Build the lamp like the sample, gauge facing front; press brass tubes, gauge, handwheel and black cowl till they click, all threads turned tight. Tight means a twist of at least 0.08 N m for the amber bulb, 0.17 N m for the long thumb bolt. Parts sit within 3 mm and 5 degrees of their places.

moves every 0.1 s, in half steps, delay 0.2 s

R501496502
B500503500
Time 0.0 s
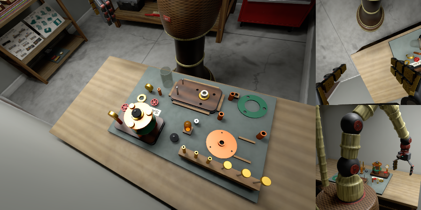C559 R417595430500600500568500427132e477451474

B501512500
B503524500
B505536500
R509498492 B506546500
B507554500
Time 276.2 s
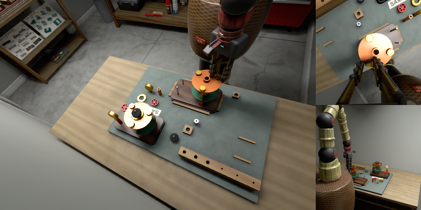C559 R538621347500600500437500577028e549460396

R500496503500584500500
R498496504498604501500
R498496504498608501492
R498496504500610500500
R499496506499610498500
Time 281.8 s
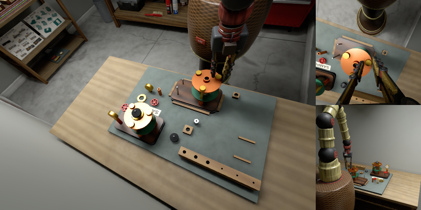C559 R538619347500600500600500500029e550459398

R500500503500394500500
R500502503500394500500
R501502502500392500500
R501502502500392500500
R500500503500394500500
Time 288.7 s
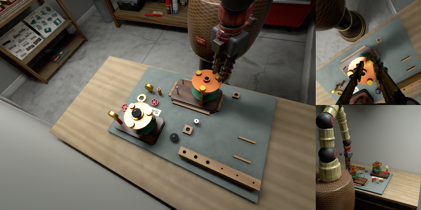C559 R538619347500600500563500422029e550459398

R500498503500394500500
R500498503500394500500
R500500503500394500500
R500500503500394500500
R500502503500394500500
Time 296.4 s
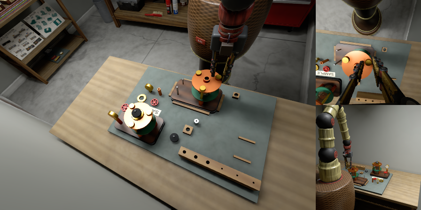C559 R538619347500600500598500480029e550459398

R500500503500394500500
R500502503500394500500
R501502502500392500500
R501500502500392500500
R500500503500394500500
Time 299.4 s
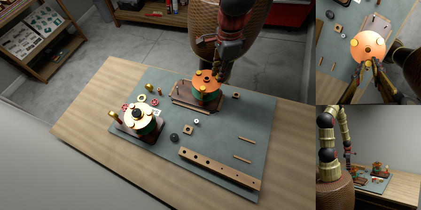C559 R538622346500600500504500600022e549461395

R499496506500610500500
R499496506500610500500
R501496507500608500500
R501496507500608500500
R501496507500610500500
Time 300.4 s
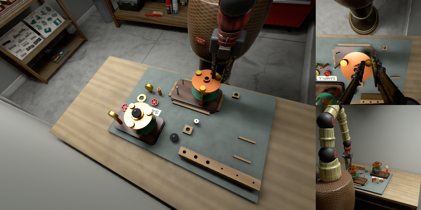C559 R538622346500600499588500452022e549461395

R504496507500610500500
R504496507500610500500
R502496506500610500500
R504496505499608498500
R504496505499608498500
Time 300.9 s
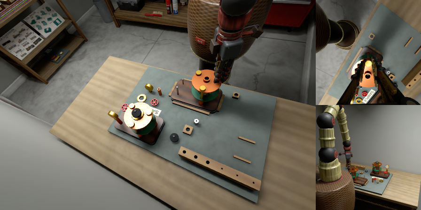C559 R538622347499600500505500400022e549460395

R504496505499610498500
R504496505499610498500
R503496503499610498500
R501496504500612500500
R501496504500586500500
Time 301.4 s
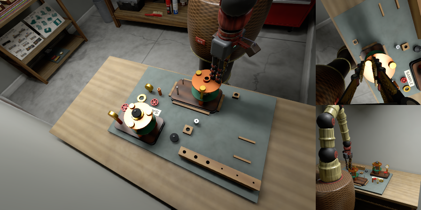C559 R538622347500600500418500442022e549461395

R501496504500542500500
hold
R501496504500504500500
hold
hold
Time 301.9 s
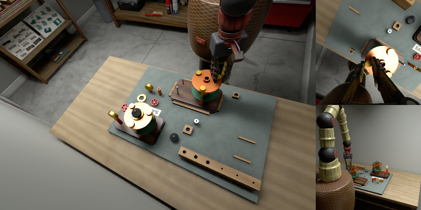C559 R538622346500600500401500487022e549461395

R501496504500502500511
hold
hold
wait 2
R501496504
hold
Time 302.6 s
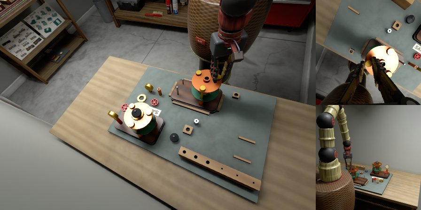C559 R538622347500600500401500488027e549461395

hold
R500490503
R500478503
R500468503
R500464503
R500470503
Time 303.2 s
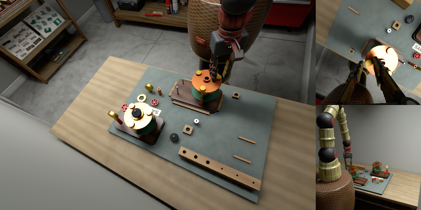C559 R538620347500600500401500489033e550460397

hold
hold
hold
hold
hold
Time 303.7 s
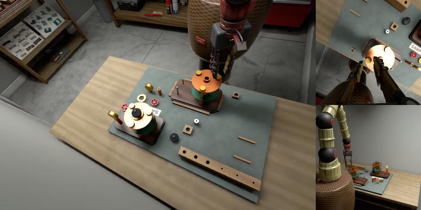C559 R538615347500600500401500489033e550457400

R477482506500500500529
R450474508
R421482511497502500500
R402498514500504500500
R392510511500504500500
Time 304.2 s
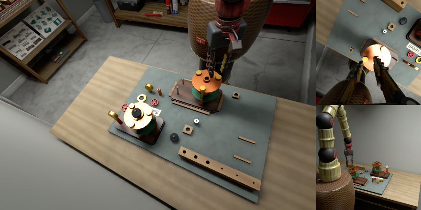C559 R533613347500600500401500489033e548456402

R391516510500504500500
R392520511500504503500
R394518513500504503500
R395518514500504503500
R392520514500504503500
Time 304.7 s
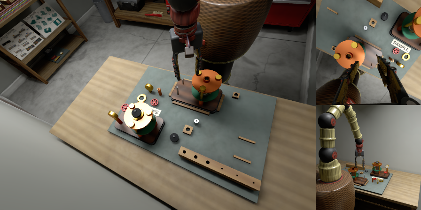C559 R505616350501600500400501492062e534460401

R392522514500504503500
R391522513500504503500
R392526511500504503500
R398534512500504503500
R405548511
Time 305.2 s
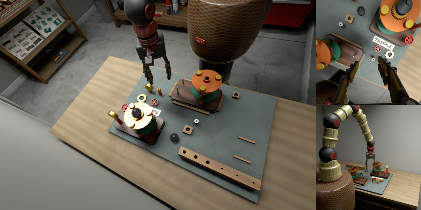C559 R477622353501600500400501496062e517467399

R415560511500504503500
R434572508
R454578507500502503500
R475574505
R490562503
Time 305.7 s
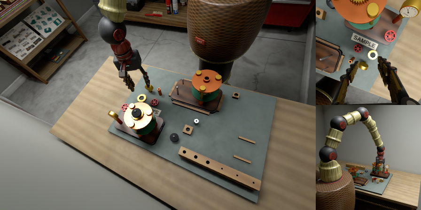C559 R453636355501600500400501500062e499482396

R500544503
R503528500
R503512500
hold
hold
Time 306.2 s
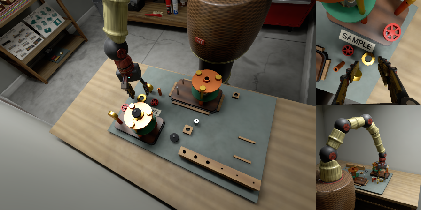C559 R449651355500600500400500500062e493494392

hold
hold
hold
R500496500
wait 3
R500510503
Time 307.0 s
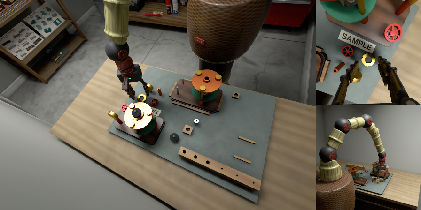C559 R449652355500600500400500500062e493494392

R498522501
R500524503
R498514501
R501506504
hold
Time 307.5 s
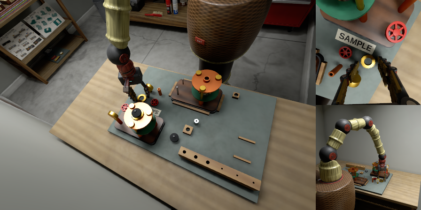C559 R449657355500600500400500500062e491498391

hold
R501496502
R501496502500500500477
hold
hold
hold
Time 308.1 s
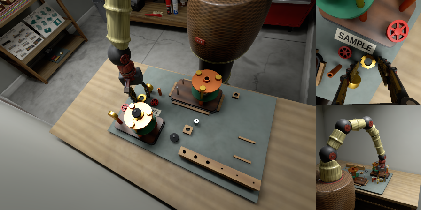C559 R449657355500600500400500500062e491498391

hold
hold
hold
hold
hold
R501498502500500500492
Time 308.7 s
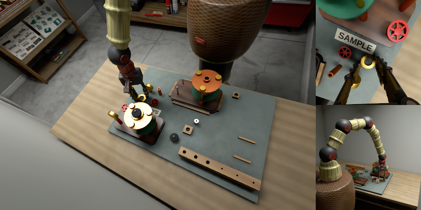C559 R449657355500600500400500500046e491498391

R501494502
R501472502
R504444502
R516420500500496500500
R533410499500492500500
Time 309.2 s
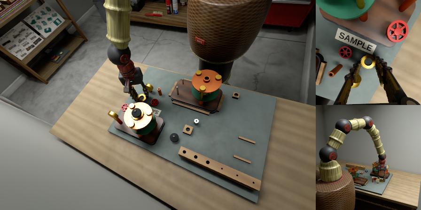C559 R449655355500600500400500500046e492497391

R551416496500490500500
R570430494500488497500
R585446492500486497500
R592456492502484499500
R595462492502484499500
